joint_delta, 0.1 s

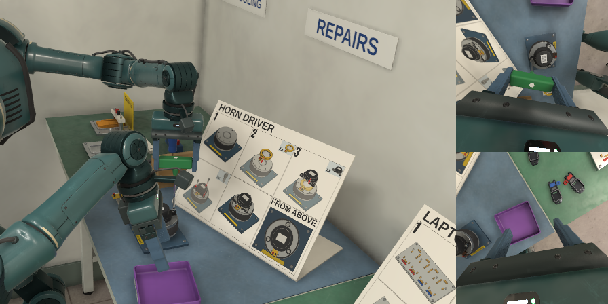R joints 27 64 -21 128 -122 101 50, 407 -333 146, 32 -10 -94, -15 -99 5, 85. L joints 82 -2 -73 73 77 -104 151, 469 -69 185, 0 0 -100, -99 17 0, 75. Torso joints 384. Base. Camera 293 -1089 707, 25 87 -42, 97 -24 9

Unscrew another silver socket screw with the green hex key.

R497500500500498498500500 L515500492497517504333490 T501 B500500500
